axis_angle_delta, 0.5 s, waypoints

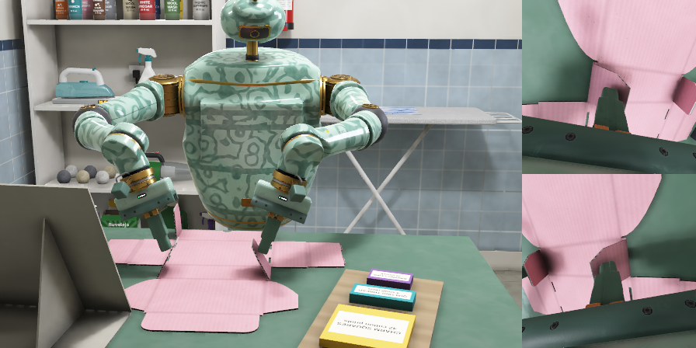R 672 -156 61, 15 36 -92, 3 -93 -36, 0. L 675 41 58, 12 -34 -93, -6 -94 34, 0. Base. Camera 1890 57 500, -97 -2 -24, -2 100 0

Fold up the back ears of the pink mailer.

right position: 0.1 3.9 -3.3; rotation: 0.99 -0.10 0.13 4.2
left position: -0.1 -3.8 -3.4; rotation: -0.99 -0.04 -0.11 4.3
base: 0.0 0.0 0.0
